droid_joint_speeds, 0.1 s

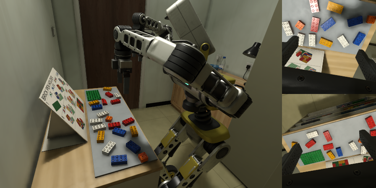R joints 20 129 16 117 -39 101 -149, 250 -317 1135, 0 0 -100, 0 100 0, 110. L joints 121 6 -93 79 -59 97 -107, 403 -34 1075, 0 0 -100, 0 100 0, 110. Torso joints 332. Base. Camera 542 559 1331, -32 -84 -43, -94 33 6

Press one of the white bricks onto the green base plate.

[0.01, -0.01, 0.00, 0.00, 0.00, 0.01, 0.00, 0.00, 0.00, 0.00, 0.00, 0.01, 0.00, 0.00, 0.01, 0.00, 0.000, 0.009, 0.000, 0.04]
